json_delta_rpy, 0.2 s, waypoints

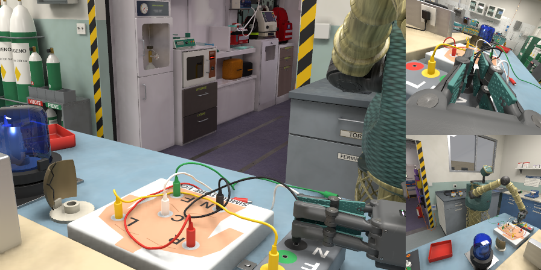R 770 -73 86, 27 -96 1, -96 -27 -1, 11. Base. Camera 1273 105 360, -78 -55 -29, -58 82 0

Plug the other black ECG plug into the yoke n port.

{"arm": {"position": {"x": 0.0, "y": 0.0, "z": -16.0}, "rotation": {"roll": 0.3, "pitch": 0.0, "yaw": 0.0}, "grip": 0.00}, "base": {"forward": -0.1, "left": 0.0, "turn_left": 0.0}}
